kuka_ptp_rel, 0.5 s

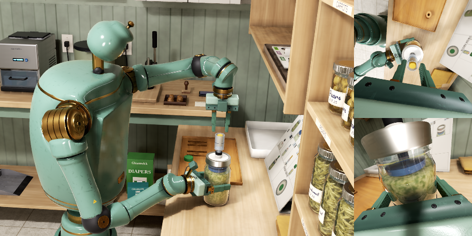R joints 23 5 -56 95 -26 -25 -127, 489 129 79, 75 65 -10, 66 -75 0, 98. L joints 109 33 -83 99 144 -124 34, 479 132 285, 0 -1 -100, 98 22 -1, 34. Torso joints 305. Base. Camera 710 -1368 901, -23 90 -36, 96 26 3

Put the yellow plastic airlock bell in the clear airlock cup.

R: PTP_REL {A1 0.00, A2 0.10, A3 0.03, A4 0.05, A5 0.04, A6 0.06, A7 0.03}
R: GRIP(87.7)
L: PTP_REL {A1 0.07, A2 18.31, A3 -1.66, A4 13.95, A5 -0.49, A6 1.77, A7 3.32}
L: GRIP(43.0)
